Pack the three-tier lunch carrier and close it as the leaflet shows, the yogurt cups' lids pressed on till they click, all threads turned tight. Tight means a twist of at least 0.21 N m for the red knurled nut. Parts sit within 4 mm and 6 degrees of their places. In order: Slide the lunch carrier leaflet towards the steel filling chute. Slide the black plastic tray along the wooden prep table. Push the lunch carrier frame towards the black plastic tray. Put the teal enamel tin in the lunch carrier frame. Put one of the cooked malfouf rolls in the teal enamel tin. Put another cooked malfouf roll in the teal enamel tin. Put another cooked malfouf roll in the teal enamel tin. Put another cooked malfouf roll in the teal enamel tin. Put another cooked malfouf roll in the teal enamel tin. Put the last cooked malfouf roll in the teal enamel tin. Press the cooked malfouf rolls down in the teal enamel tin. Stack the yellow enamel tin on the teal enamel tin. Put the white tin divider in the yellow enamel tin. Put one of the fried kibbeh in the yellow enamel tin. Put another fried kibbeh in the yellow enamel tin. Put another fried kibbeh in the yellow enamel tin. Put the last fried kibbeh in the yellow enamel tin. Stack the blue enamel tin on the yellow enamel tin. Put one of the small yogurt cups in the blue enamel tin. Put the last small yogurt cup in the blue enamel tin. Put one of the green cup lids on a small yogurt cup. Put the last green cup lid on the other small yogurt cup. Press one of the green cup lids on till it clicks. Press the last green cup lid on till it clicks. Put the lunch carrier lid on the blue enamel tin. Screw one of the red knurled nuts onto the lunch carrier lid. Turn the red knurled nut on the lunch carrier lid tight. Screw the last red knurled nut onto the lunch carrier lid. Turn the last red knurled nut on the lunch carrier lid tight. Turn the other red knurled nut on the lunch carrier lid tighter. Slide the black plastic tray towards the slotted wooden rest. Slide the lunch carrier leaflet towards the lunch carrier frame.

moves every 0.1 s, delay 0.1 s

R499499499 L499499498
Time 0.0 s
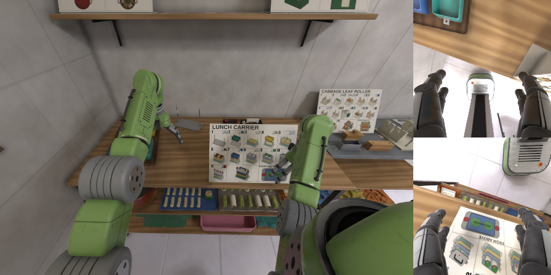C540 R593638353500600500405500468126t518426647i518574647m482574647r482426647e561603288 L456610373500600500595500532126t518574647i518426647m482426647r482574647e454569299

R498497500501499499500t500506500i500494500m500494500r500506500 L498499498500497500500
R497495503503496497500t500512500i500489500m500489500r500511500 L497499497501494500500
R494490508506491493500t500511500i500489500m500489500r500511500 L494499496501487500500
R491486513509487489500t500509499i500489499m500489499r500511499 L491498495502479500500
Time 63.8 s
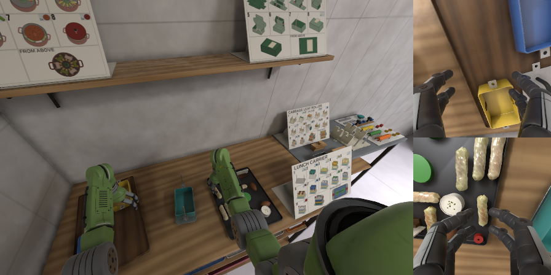C540 R519694371500600500411500454024t518480647i518520647m482520647r482480647e536632295 L398686340501600499401501483106t518562647i518439647m482439647r482561647e430624270

L483499495
L493499497
hold
hold
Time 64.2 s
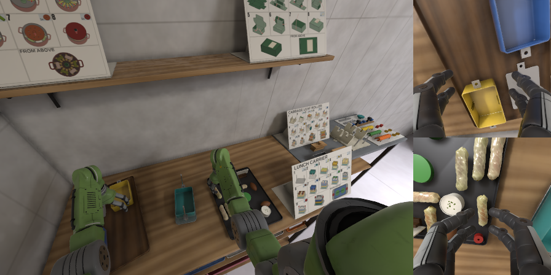C540 R519694371500600500411500454024t518480647i518520647m482520647r482480647e536632295 L389686338500600499401500484106t518562647i518439647m482439647r482561647e426623270

hold
hold
R501499499 L502499500
hold
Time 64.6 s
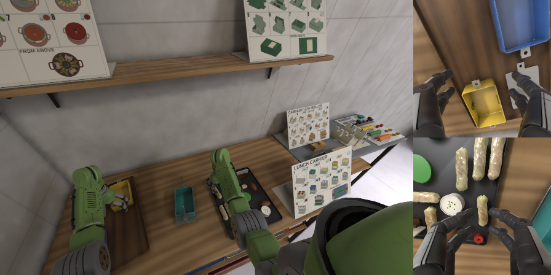C540 R519694371500600500411500454024t518480647i518520647m482520647r482480647e536632295 L389686338500600499401500483106t518562647i518439647m482439647r482561647e426623270

hold
hold
R501504498e500507501 Le500506501
R501509498
R501516498500501500500
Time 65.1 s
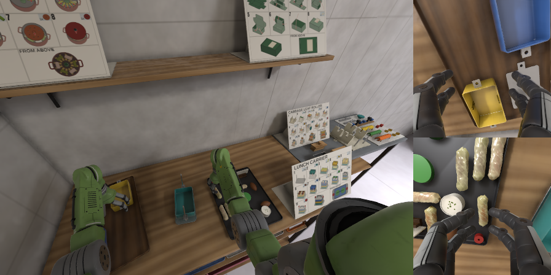C540 R519694371500600500411500454024t518480647i518520647m482520647r482480647e536632295 L390685339500600499401500483106t518562647i518439647m482439647r482561647e426623271

R500519500
R503516500
R505508502 L501500499
R508503503
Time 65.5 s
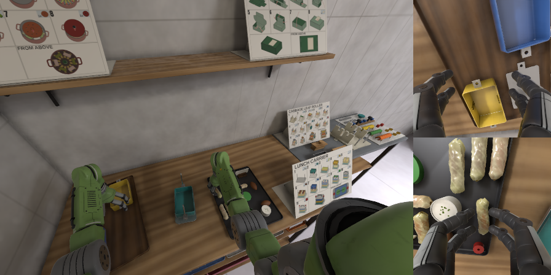C540 R519700371500600499411500455024t518480647i518520647m482520647r482480647e536633295 L390684339500600499401500483106t518562647i518439647m482439647r482561647e427623271

R510500503
R506500502
R501502499
R498504498
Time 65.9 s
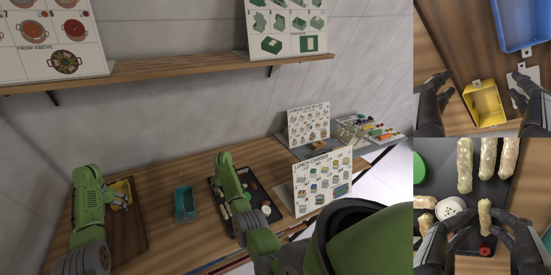C540 R522701372500600500411500455024t518480647i518520647m482520647r482480647e537633296 L390684339500600499401500483106t518562647i518439647m482439647r482561647e427623271

R497506497
hold
hold
hold
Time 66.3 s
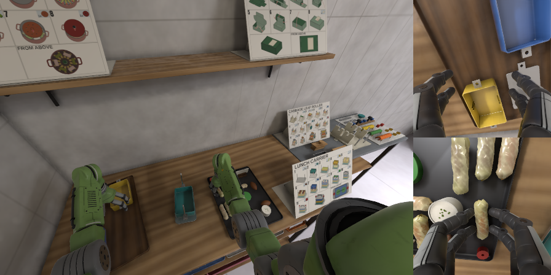C540 R522703372500600500411500455024t518480646i518520647m482520647r482480647e537634296 L390684339500600499401500483106t518562647i518439647m482439647r482561647e427623270

Rt500505500i500495500m500495500r500505500
hold
Rt500505500i500495500m500495500r500505500
Rt500501499i500497499m500497499r500503499
Rt500504498i500492497m500493497r500507497
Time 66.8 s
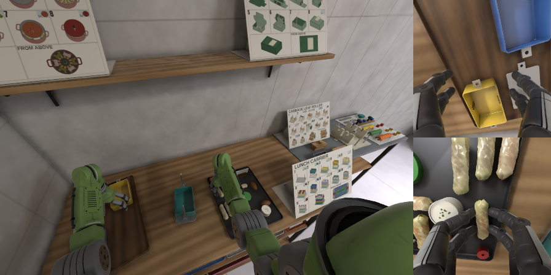C540 R522703372500600500411500455019t518483647i518518647m482518647r482483647e537634296 L390684339500600499401500483106t518562647i518439647m482439647r482561647e427623271

Rm500493497
R501496499i500494498
R501490499r500505498
R500479499
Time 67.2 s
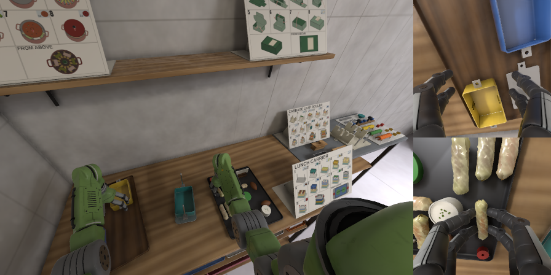C540 R522703372500600500411500455016t518483646i518516646m482516646r482484646e537634296 L390684339500600499401500483106t518562647i518439647m482439647r482561647e427623270

R499467498500499501500
R497465492500495500500
R493473484500490500500
R487482474500483500500
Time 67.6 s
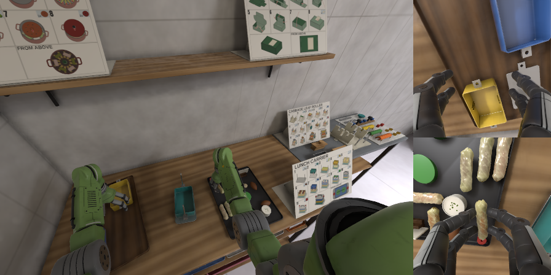C540 R521691370500600500412500452015t518484646i518515646m482516646r482484646e537632294 L390684338500600499401500483106t518562647i518439647m482439647r482561647e427623270

R481487464500476500500
R474491463499471500500 L500499499501500500500
R467493471499469500500
R460495484499468500500
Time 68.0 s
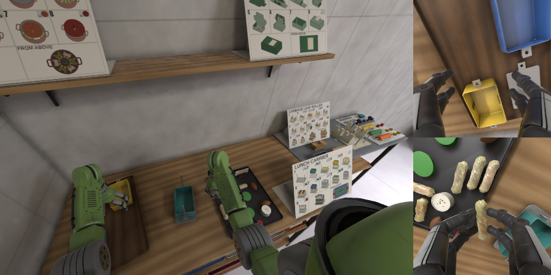C540 R513685358500600501433500426015t518484646i518515646m482516646r482484646e536633284 L390684339500600500401500483106t518562647i518439647m482439647r482561647e426623271

R453498497499468500500
R449499506500468500500
R448499509500469500500
R452499508500471501500 L501499499
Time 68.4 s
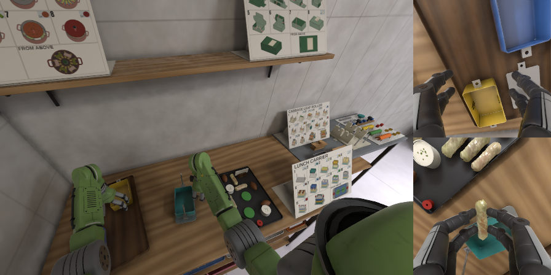C540 R490684356501600500480500402015t518484646i518515646m482515646r482484646e526628289 L390684339500600500401500483106t518562647i518439647m482439647r482561647e427623271

R459498507500476501500
R470498505501482501500
R481498503501488501500
R491499501500494501500
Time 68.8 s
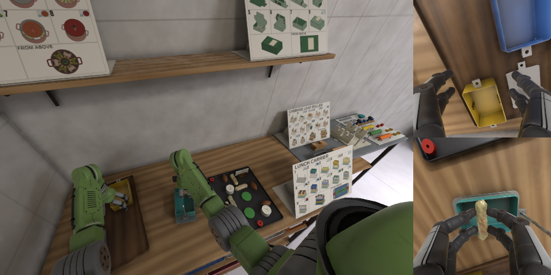C540 R475684359501600500513500401015t518484646i518515646m482515646r482484646e518624295 L390684339500600500401500483106t518562647i518439647m482439647r482561647e427623270

R497499500
hold
R502500499501500501500
hold
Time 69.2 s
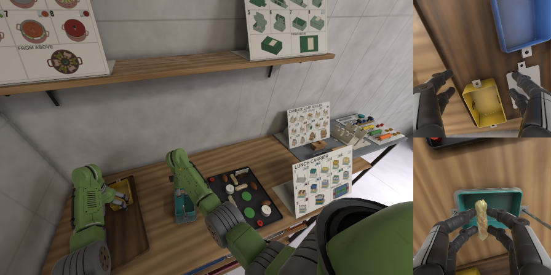C540 R472684359500600500516500401015t518484646i518515646m482515646r482484646e517624295 L390684339500600500401500483106t518562647i518439647m482439647r482561647e427623270

hold
R501498500500500500500
hold
R501499499
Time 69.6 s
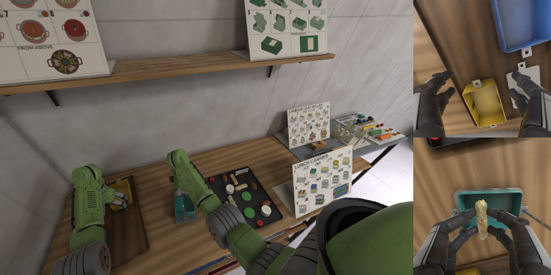C540 R473684359500600500517500401015t518484646i518515646m482515646r482484646e517624296 L390684339500600500401500483106t518562647i518439647m482439647r482561647e427623270

R501502499
R500506499
R500513499
R500522499500499500500
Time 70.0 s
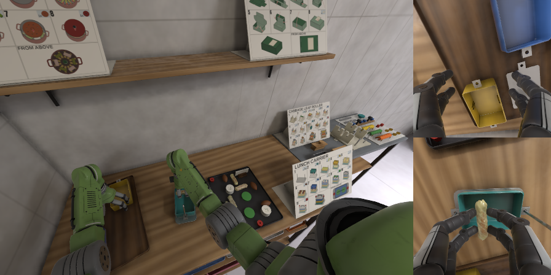C540 R472685359500600500516500401015t518484646i518515646m482515646r482484646e517624296 L390684339500600500401500483106t518562647i518439647m482439647r482561647e427623270

R500528499
R500528499
R501524498
R501516499
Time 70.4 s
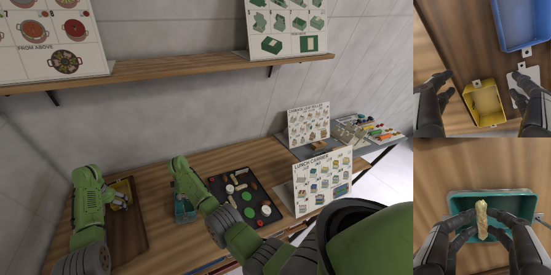C540 R472698359500600500517500402015t518484646i518515646m482515646r482484646e516627296 L390684339500600500401500483106t518562647i518439647m482439647r482561647e427623270

R501508499
R501502499
hold
hold
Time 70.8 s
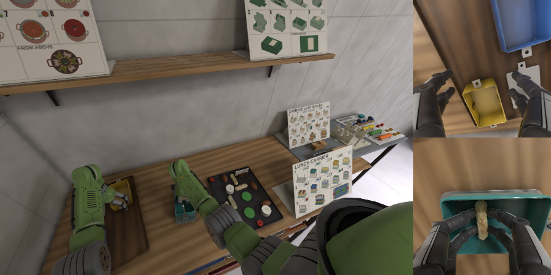C540 R472701359500600500517500402015t518484646i518515646m482515646r482484646e516628296 L390684339500600500401500483106t518562647i518439647m482439647r482561647e427623270

Rt500502499i500498499m500498499r500502499
Rt500499500i500499500m500499500r500501500
Ri500501500m500501500r500499500
Rt500498500i500502500m500502500r500498500
Rt500498500i500503500m500502500r500498500
Ri500502500m500502500
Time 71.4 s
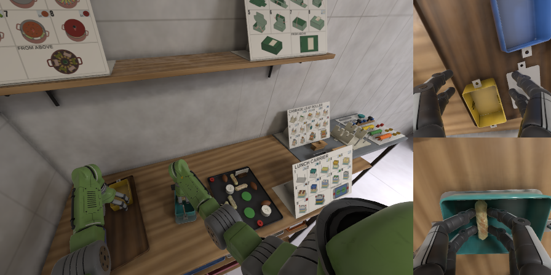C540 R472701359500600500517500402019t518482646i518517646m482517646r482482646e517628296 L390684339500600500401500483106t518562647i518439647m482439647r482561647e427623270

hold
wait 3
R501496499
R501491499
R502481499i500501500
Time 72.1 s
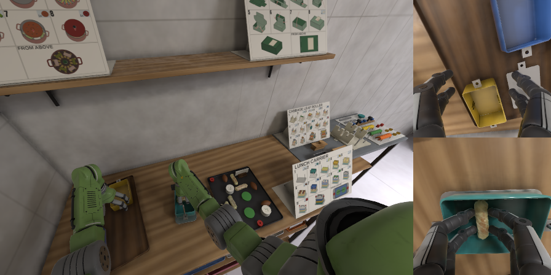C540 R472701359500600500517500402022t518481646i518519647m482519646r482481646e517628296 L390684339500600500401500483106t518562647i518439647m482439647r482561647e427623270

R502469499i500502500m500501500r500499500
R505466500t500499500
R512472502r500498500
R524483504499499500500m500501500
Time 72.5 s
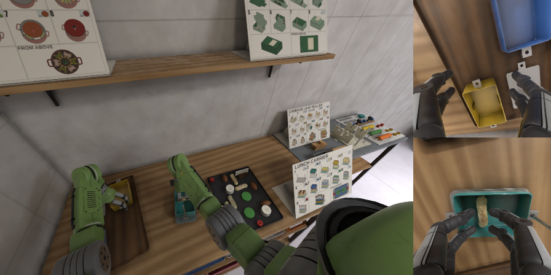C540 R473688360500600501517501402024t518480646i518520647m482520646r482481646e518626295 L390684339500600500401500483106t518562647i518439647m482439647r482561647e427623270

R537494507499498500500e516497500 Le499500502
R547501509499497499500
R550504510500497499500
R551505510500497500500
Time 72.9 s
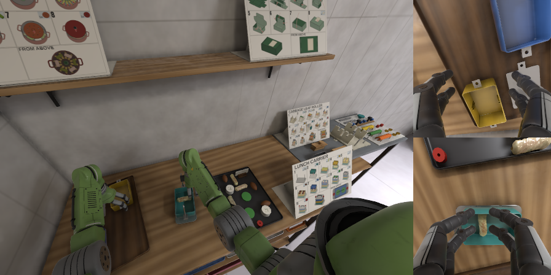C540 R487686362500600500520500402025t518480646i518520647m482520646r482480646e525626294 L390685339500600500401500483106t518562647i518439647m482439647r482561647e427624270

R552505510500497500500
R552505510500497499500
R551504510500497499500
R551504510500497499500
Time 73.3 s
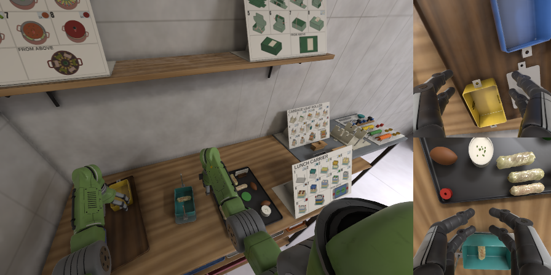C540 R509689367499600500524500403025t518480646i518520647m482520646r482480646e533628293 L390685339500600500401500483106t518562647i518439647m482439647r482561647e427624270

R551504511500497499500
R551504510500497500500
R551504510501497500500
R548504509501497499500
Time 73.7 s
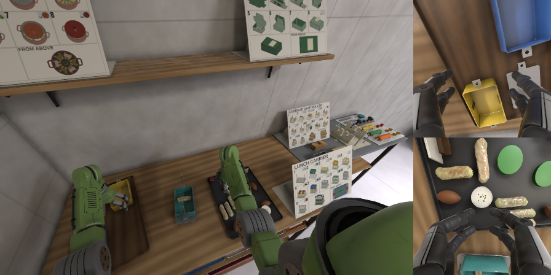C540 R531691372499600499529500404025t518480646i518520647m482520646r482480646e541628295 L390685339500600500401500483106t518562647i518439647m482439647r482561647e427624270

R544503508500498499500
R535502507500498499500
R524501504
R513500502
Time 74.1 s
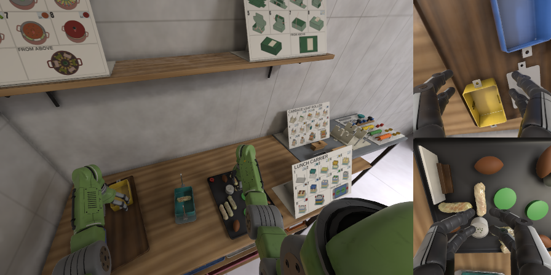C540 R550693376499600499533500405025t518480646i518520647m482520646r482480646e547627298 L390685339500600500401500483106t518562647i518439647m482439647r482561647e426624270

hold
hold
hold
hold
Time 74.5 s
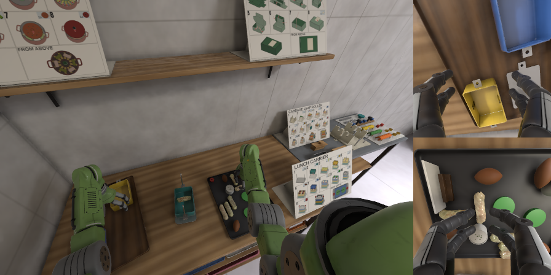C540 R553693376500600500533500406025t518480646i518520647m482520646r482480646e548626299 L390685339500600500401500483106t518562647i518439647m482439647r482561647e426624270

R501505499500499500500
R502511500
R502517500501499500500
R501520500
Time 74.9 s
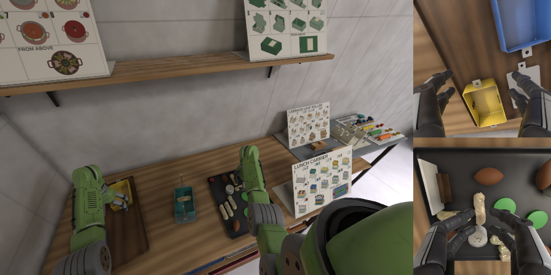C540 R554695377500600499534499406025t518480646i518520647m482520646r482480646e548627300 L390685339500600500401500483106t518562647i518439647m482439647r482561647e426624270

R499515503
R498506506
R498502504
R499502500
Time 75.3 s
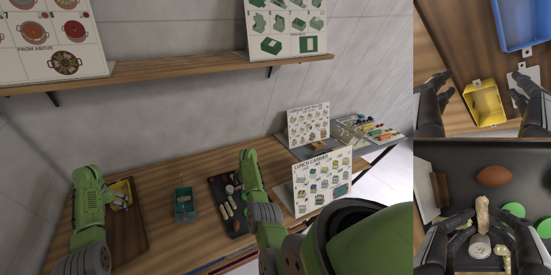C540 R554702378500600500534500406025t518480646i518520647m482520646r482480646e548628302 L390685339500600500401500483106t518562647i518439647m482439647r482561647e426624270

R500504497
R501506496r500499501
R501505497
R501501498
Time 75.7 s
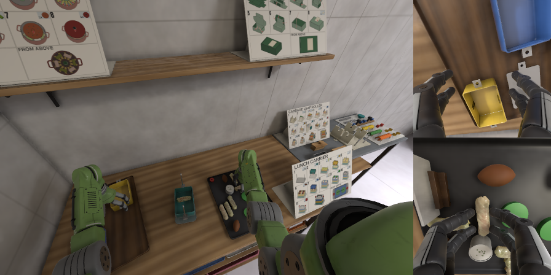C540 R554704378500600500534500406025t518480646i518520647m482520646r482479646e548629302 L390685339500600500401500483106t518562647i518439647m482439647r482561647e426624270

hold
hold
Rt500502500i500497500m500498500r500503500
Rt500504500i500495500m500496500r500505500
Rm500496500r500506500
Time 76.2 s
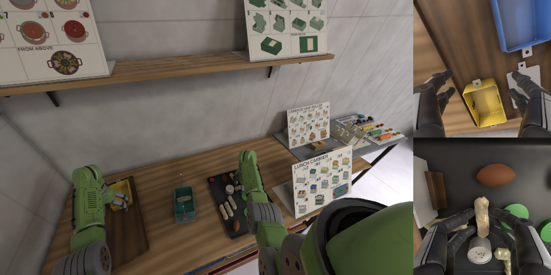C540 R554704378500600500534500406024t518480646i518520647m482520646r482480647e548629301 L390685339500600500401500483106t518562647i518439647m482439647r482561647e426624270

Rt500504500i500495500m500496500r500506500
Rt500501500i500497499m500498500r500503499
Rt500504499i500492497m500493498r500507497
R500499499
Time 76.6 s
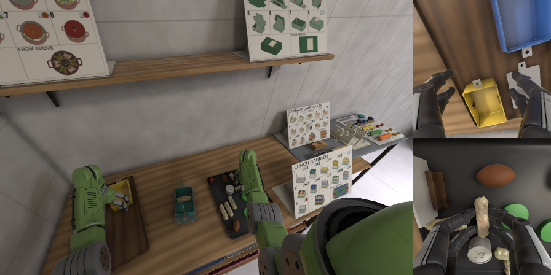C540 R554704378500600500534500406019t518483647i518517647m482518647r482483647e548629301 L390685339500600500401500483106t518562647i518439647m482439647r482561647e426624270

R500494499i500494497
R500486499i500495498m500495498
R500475498
R497467498
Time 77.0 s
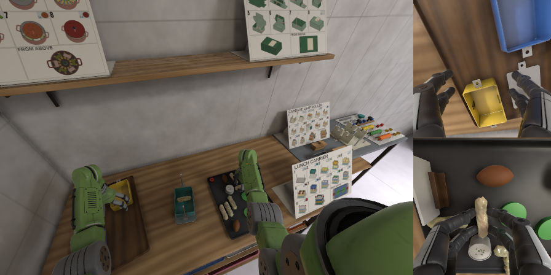C540 R554702378500600500534500406016t518484646i518515646m482516646r482484646e548628301 L390685339500600500401500483106t518562647i518439647m482439647r482561647e426624270

R489470495
R479477492499501500500
R467487487499502500500
R457493484500503500500
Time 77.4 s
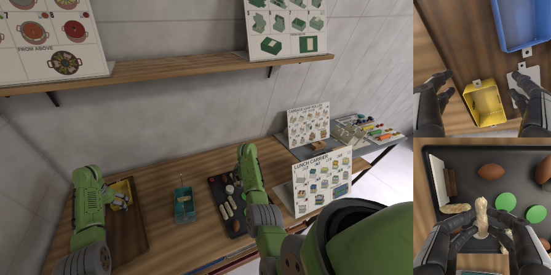C540 R549690376500600501534500406015t518484646i518515646m482516646r482485646e546626298 L390685339500600500401500483106t518562647i518439647m482439647r482561647e426624270

R453496481500503500500
R452497481499503501500
R452497481499503501500
R452497481499503501500
